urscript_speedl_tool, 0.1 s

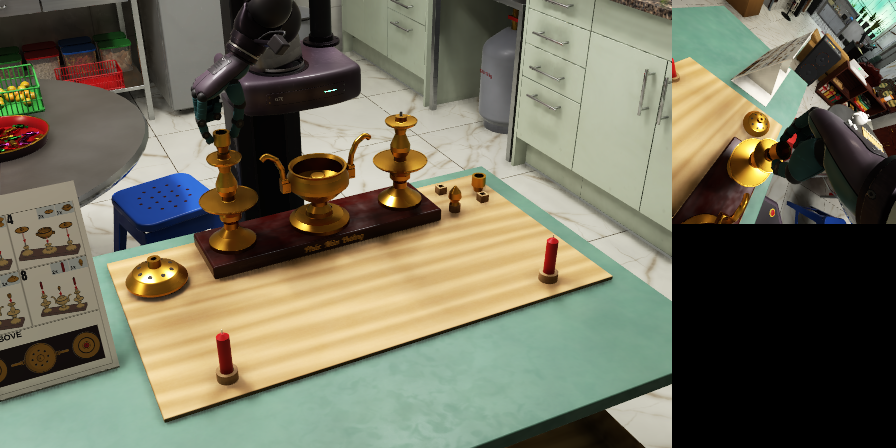R -217 548 1268, 0 100 0, -90 0 -44, 19, tips 14 23 124, 15 68 126, 7 45 70, -10 42 62, -22 41 56. Base. Camera 809, -1 50 86, 100 3 0

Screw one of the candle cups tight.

speedl(in_tool([0.000, 0.000, 0.000, 0.00, 0.00, 0.00]), a=5)
rq_move(212)
set_thumb([-0.061, 0.029, 0.000])
set_index([0.051, -0.030, -0.001])
set_middle([0.000, 0.000, 0.000])
set_ring([0.000, 0.000, 0.000])
set_little([0.000, 0.000, 0.000])
set_base([0.000, 0.000, 0.00])
